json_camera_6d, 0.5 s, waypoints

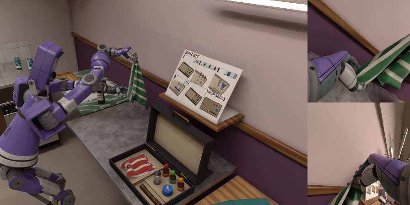R -123 -292 1748, 73 62 29, 68 -61 -40, 0, tips 13 39 125, 24 47 125, 4 51 126, -12 47 122. L -191 -56 1924, 74 54 -40, -64 37 -68, 46, tips 15 -17 124, 21 -78 125, 4 -77 125, -12 -78 122. Base. Camera 1077, 0 -88 -48
{"right": {"position": [-0.123, -0.292, 1.748], "rotation": [0.071, -0.482, 0.873, 0.682, -0.615, -0.395], "gripper": 0.000, "thumb": [0.013, 0.039, 0.125], "index": [0.024, 0.047, 0.125], "middle": [0.004, 0.051, 0.126], "ring": [-0.012, 0.047, 0.122]}, "left": {"position": [-0.191, -0.056, 1.924], "rotation": [0.217, -0.758, -0.616, -0.639, 0.367, -0.676], "gripper": 0.046, "thumb": [0.015, -0.017, 0.124], "index": [0.021, -0.078, 0.125], "middle": [0.004, -0.077, 0.125], "ring": [-0.012, -0.078, 0.122]}, "base": [0.000, 0.000, 0.000]}

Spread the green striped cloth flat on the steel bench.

{"right": {"position": [-0.123, -0.292, 1.748], "rotation": [0.071, -0.483, 0.873, 0.682, -0.615, -0.395], "gripper": 0.000, "thumb": [0.017, 0.063, 0.115], "index": [0.019, 0.035, 0.119], "middle": [0.005, 0.043, 0.123], "ring": [-0.012, 0.048, 0.122]}, "left": {"position": [-0.184, -0.051, 1.920], "rotation": [0.216, -0.758, -0.615, -0.636, 0.369, -0.678], "gripper": 0.045, "thumb": [0.015, -0.018, 0.124], "index": [0.021, -0.078, 0.125], "middle": [0.004, -0.077, 0.125], "ring": [-0.012, -0.078, 0.122]}, "base": [0.000, 0.000, 0.000]}
